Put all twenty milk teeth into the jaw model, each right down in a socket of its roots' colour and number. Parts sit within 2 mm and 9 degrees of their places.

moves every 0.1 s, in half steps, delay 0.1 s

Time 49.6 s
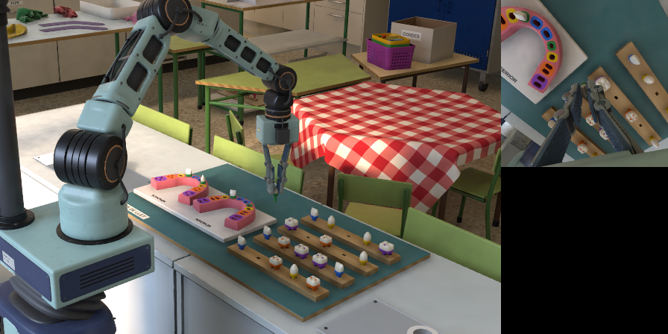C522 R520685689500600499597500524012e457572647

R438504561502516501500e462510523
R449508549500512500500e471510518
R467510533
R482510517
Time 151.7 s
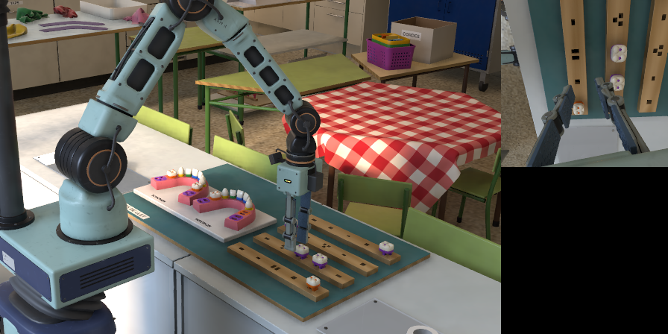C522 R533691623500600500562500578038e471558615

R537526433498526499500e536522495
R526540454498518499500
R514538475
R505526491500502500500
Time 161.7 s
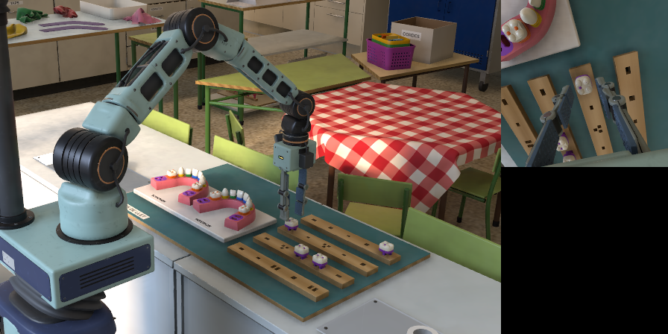C522 R533699683500600500576501565041e472580645

R498522499
R500516500
R500508500501500498479
R500504500
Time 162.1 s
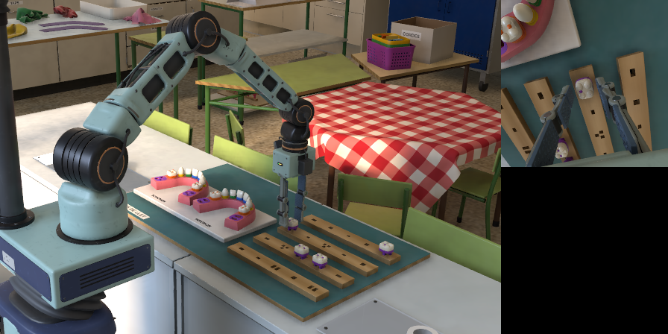C522 R533704682500600499576501565041e473582646

R500502500
hold
R500502500
hold
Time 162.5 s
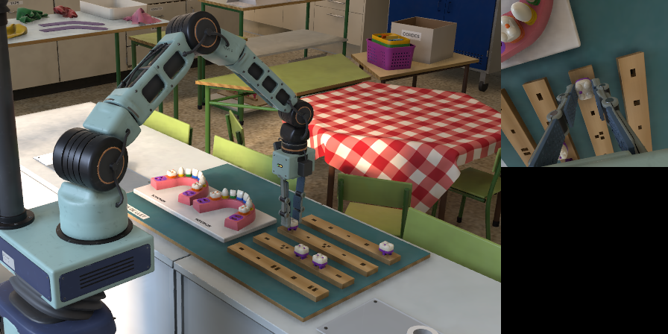C522 R533704682500600500576500565027e473582646

hold
R500502500500500500504
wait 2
R500486500
R499468502500498500500
R496436505500492500500
R487418510499484502500e472460484
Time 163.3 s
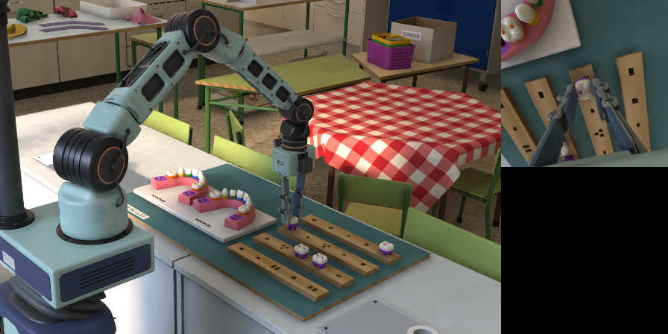C522 R533701682500600500575500566027e472580645

R465420526499476502500e463460489
R443440541500468500500e458466495
R426468554500464500500
R416490559499464502500
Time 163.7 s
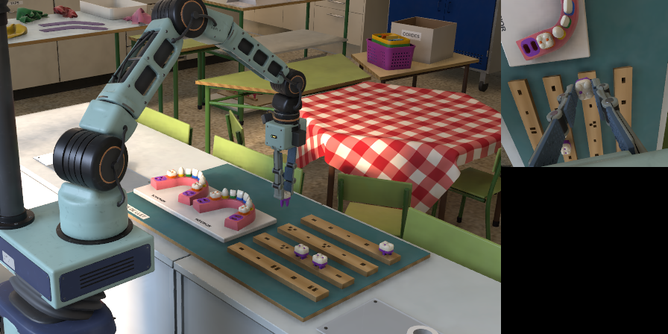C522 R525686688500600500563500578027e464572642

R415500561499464502500
R415500561500464500500
R416500559502464501500
R412500561502464501500e462504519
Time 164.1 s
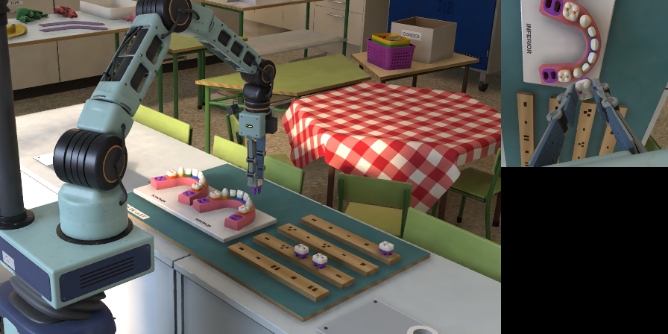C522 R507684701500600499539500592027e456570645

R415500561500464500500
R412500561500464500500
R415500561502464501500
R415502561502464501500
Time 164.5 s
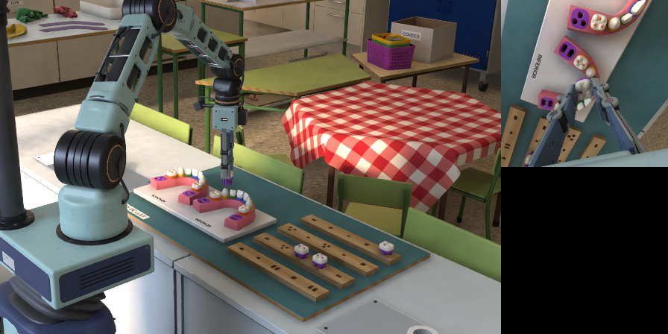C522 R491684712500600499516500599027e449571649

R414502562502464501500
R412500561500464500500
R412500561500464500500
R415500561502464501500e467530530
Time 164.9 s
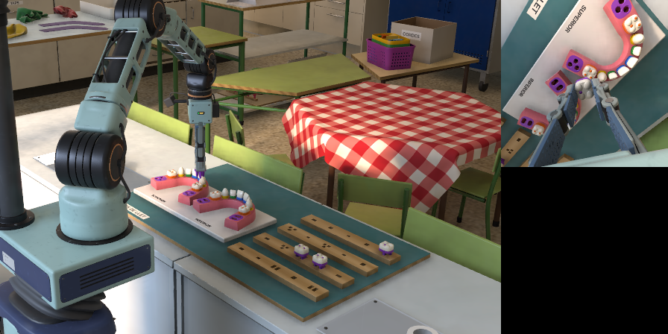C522 R470684727500600500485500599027e443575654

R419500559502464501500
R419500556502466501500
R429504549500474500500
R444508540500484500500
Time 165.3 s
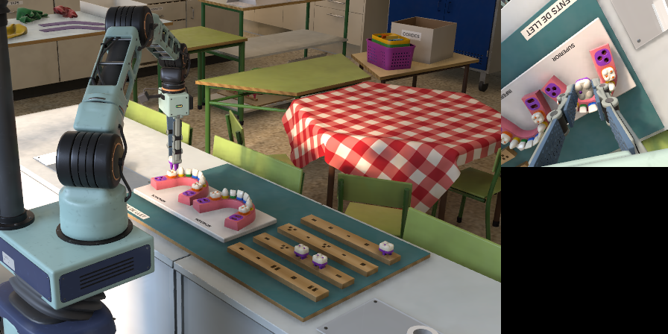C522 R452684740500600500459500591027e436582660

R465510526502492501500
R479512514
hold
hold
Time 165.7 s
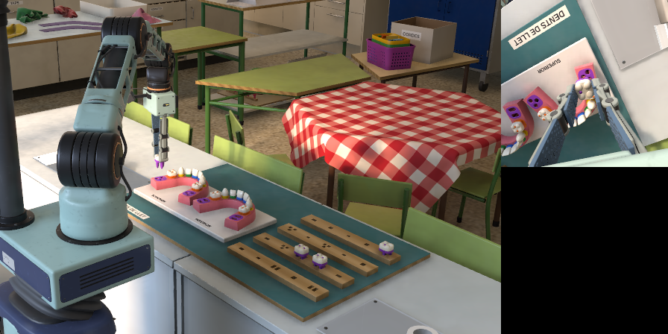C522 R443686746500600500452500588027e433588664

hold
R500512500
R500524500
R500532500
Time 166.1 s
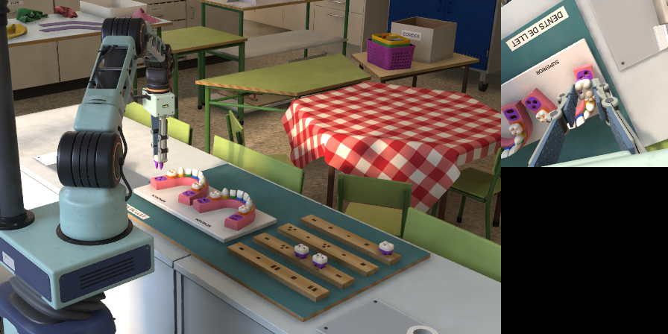C522 R442687746499600500452499588027e433589664

R500532500
R500530500
R501526498
R503524500
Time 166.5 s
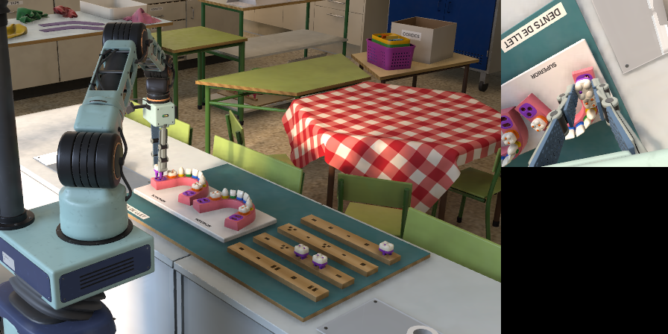C522 R442694746499600500452500588027e433592666

R500522500
R498518499498500499500
R500514497
hold
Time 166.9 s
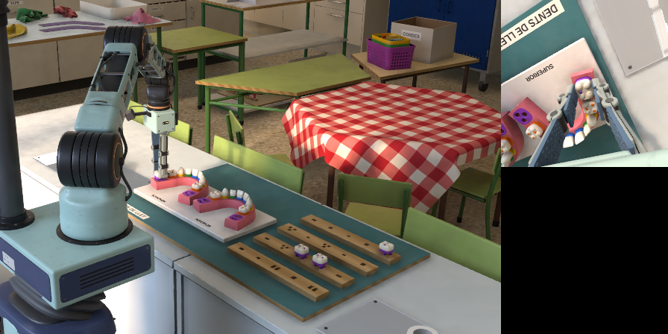C522 R442699747500600500453500588027e433594667

hold
hold
R501502498499500502510
hold
R501500498498500499500
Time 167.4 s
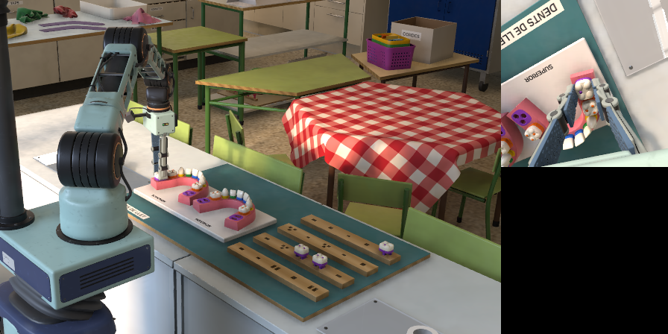C522 R442700747500600500453500588028e434595667

R499498502
hold
R500500500
hold
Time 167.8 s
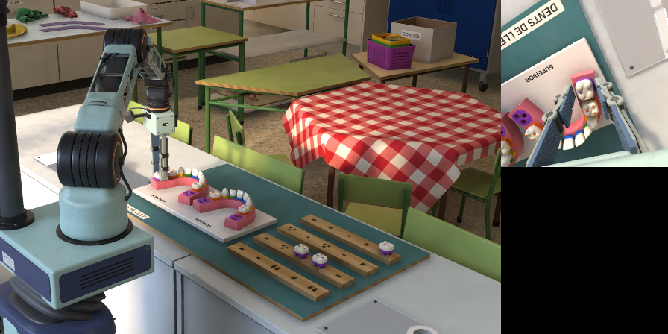C522 R443700747500600500453500588037e433595667

hold
hold
R500484500
R502468497500500500504
R519456479500504500500
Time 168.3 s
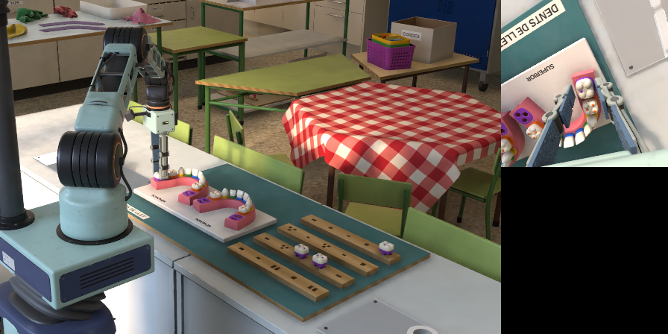C522 R442699746500600500453500588037e433594667

R539456459500508500500e510442470
R558470441500518500500e517436462
R568490429499526502500e522444462
R572500424499530502500
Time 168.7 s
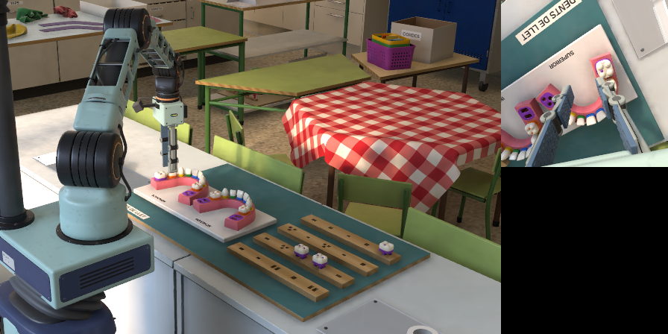C522 R450690738500600500459500591041e436583661

R572498424500530500500
R573498422498530499500
R574500424498530499500
R574500424500532500500
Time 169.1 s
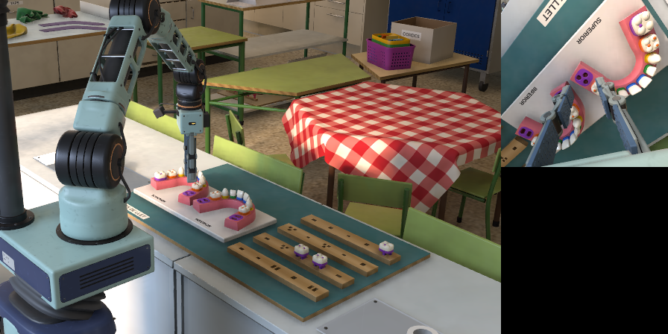C522 R468690720500600500483500599041e441573652

R573500422500532500500e520474470
R572498424497530500500
R570500426497530500500
R573500422498530499500
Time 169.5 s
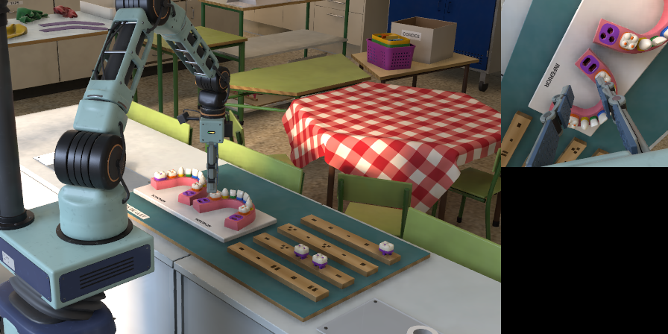C522 R483690703500600500507500600041e447567645

R573500422498530499500
R572500424500530500500
R574500424500532500500e524492478
R573500422498530499500
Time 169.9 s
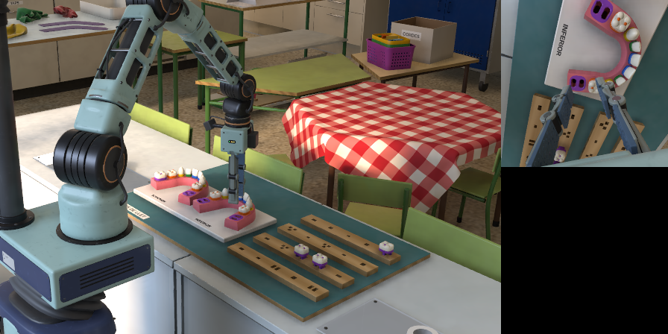C522 R499690686500600501530499595041e453563638

R572498424498530499500
R573498422498532499500
R572500424500530500500
R572502424500530500500
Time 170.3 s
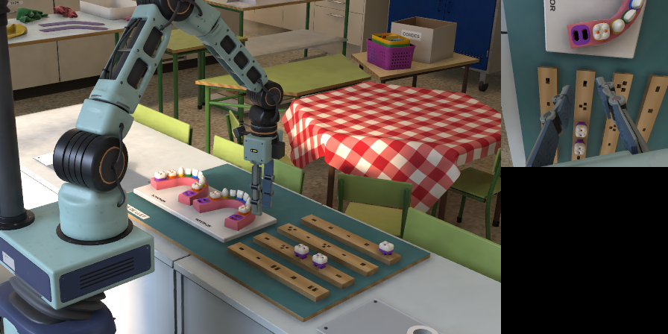C522 R515690669500600500551500586041e459562634

R573502422498530499500
R570504426498530499500e534512489
R565510432500528500500e536516493
R552526446500520500500
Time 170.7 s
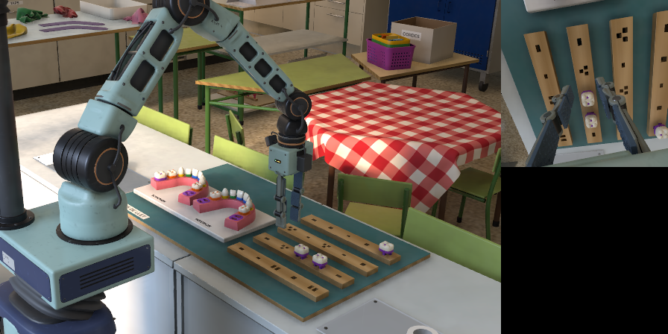C522 R530691653500600500569500572041e468563629

R533540465498512499500
R516538482498506499500
R505526494
R501512498
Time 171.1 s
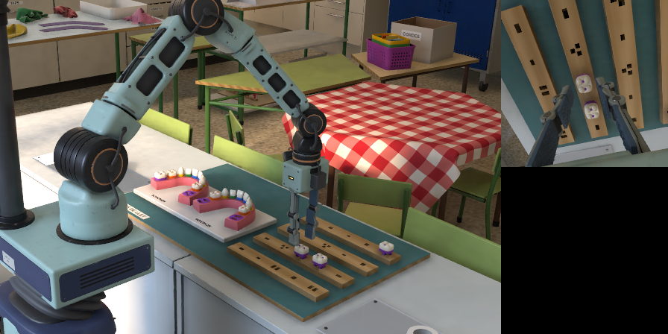C522 R537698646500600500575500566041e475568629

hold
hold
hold
R499508502500502500500
R497516500
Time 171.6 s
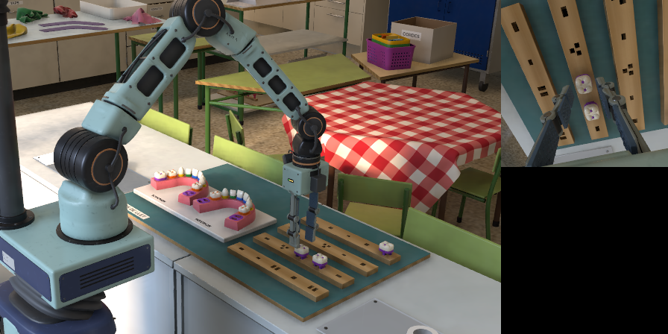C522 R537699646500600500575500566041e476569629

R498522499
R500522500
R500516500
R500508500500500500479
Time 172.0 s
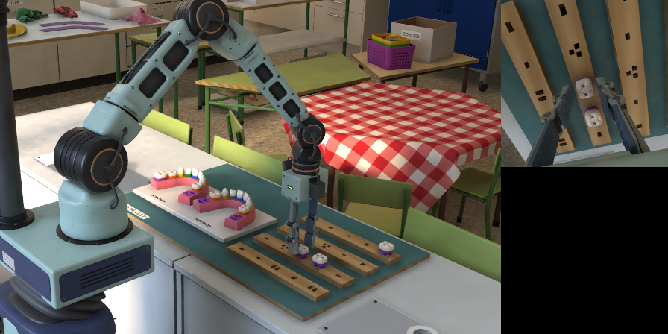C522 R536704646500600500576500565041e477571630

R500504500
R502504501
hold
hold
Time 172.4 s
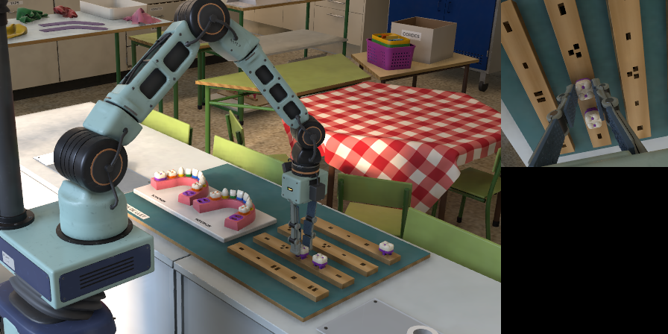C522 R536705646500600500576500565027e478572631

R500486500
R500464500500498500500
R496434505500490500504
R489416511500478500500
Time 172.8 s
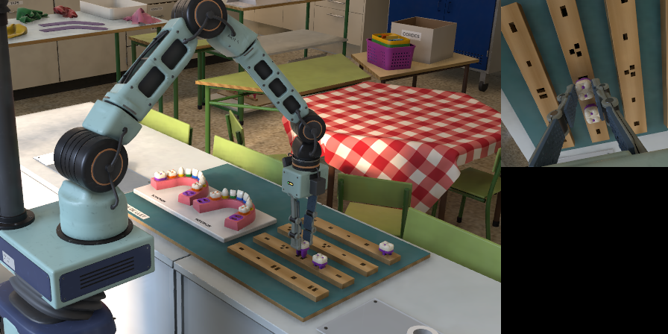C522 R537701646500600500575500566027e476570630

R475420526500470500500e454460484
R460440542500464500500e454468494
R446466557499462502500
R439488562499462502500
